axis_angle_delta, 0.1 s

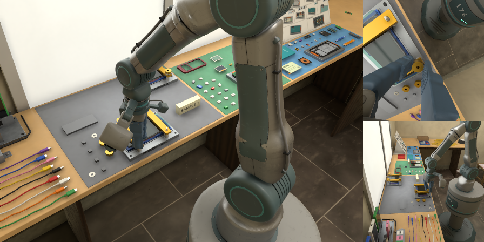R 398 -56 59, -3 6 -100, -34 94 6, 24. Base. Camera 22 474 760, 30 -67 -68, -88 -47 6

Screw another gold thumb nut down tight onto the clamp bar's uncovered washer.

position: 0.7 0.1 0.1; rotation: 0.01 -0.01 -1.00 29.5; gripper: 1.5
base: 0.0 0.0 0.0
